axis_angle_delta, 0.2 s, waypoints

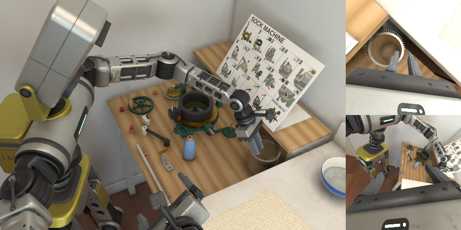R 356 -238 469, -34 81 -48, 66 57 49, 110. L 655 187 152, 43 -25 -87, -50 -87 0, 25. Base. Camera 403 -599 1061, -5 72 -69, 100 7 0

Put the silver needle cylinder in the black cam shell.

right position: 0.0 0.0 0.0; rotation: -0.80 -0.49 0.36 0.9
left position: -0.1 0.0 0.0; rotation: 0.99 -0.04 -0.17 0.1
base: 0.0 0.0 0.0
